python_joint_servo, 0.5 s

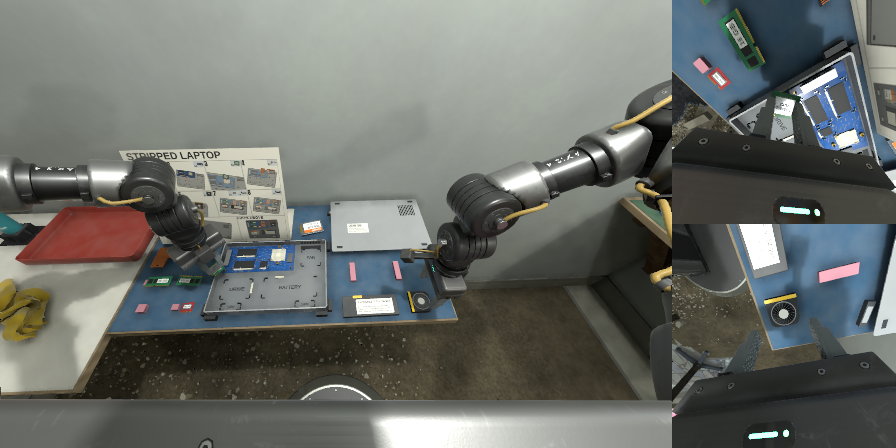R joints 103 31 -126 134 -61 -12 -86, 375 -232 88, 1 0 -100, 100 5 0, 68. L joints 97 48 -119 115 -67 -5 23, 448 337 71, 0 0 -100, 75 -66 0, 25. Torso joints 770. Base. Head 0 50. Camera 128 0 639, 64 0 -77, 0 -100 0
right.servo_j([1.798, 0.534, -2.204, 2.338, -1.057, -0.204, -1.501])
right.gripper.move(0.068)
left.servo_j([1.696, 0.835, -2.076, 2.007, -1.163, -0.091, 0.408])
left.gripper.move(0.025)
torso.move(0.770)
base.move(0.000, 0.000, 0.000)
head.move(0.002, 0.877)

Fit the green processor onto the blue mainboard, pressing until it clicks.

right.servo_j([1.793, 0.533, -2.205, 2.336, -1.056, -0.208, -1.502])
left.servo_j([1.671, 0.456, -2.044, 1.786, -1.130, 0.000, -0.082])
left.gripper.move(0.013)
torso.move(0.772)
head.move(0.002, 0.876)
